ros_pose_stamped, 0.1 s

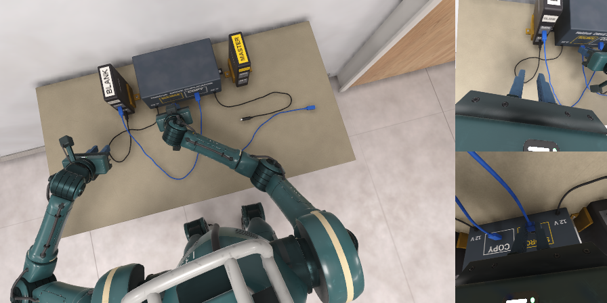R 572 57 63, 63 0 -78, -1 100 -1, 17. L 461 290 187, 54 -12 -83, -21 -98 0, 26. Base. Camera 216 -47 1054, 16 -4 -99, -26 -97 -1
right_pose: {position: {x: 0.5722, y: 0.0571, z: 0.0626}, orientation: {x: -0.006, y: 0.942, z: -0.001, w: 0.334}}
right_gripper: {position: 0.0168}
left_pose: {position: {x: 0.4608, y: 0.2901, z: 0.1871}, orientation: {x: 0.952, y: -0.103, z: 0.287, w: 0.032}}
left_gripper: {position: 0.0257}
base: {forward: 0.0000, left: 0.0000, turn_left: 0.000}

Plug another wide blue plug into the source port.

right_pose: {position: {x: 0.5777, y: 0.0573, z: 0.0621}, orientation: {x: -0.006, y: 0.942, z: -0.001, w: 0.334}}
right_gripper: {position: 0.0000}
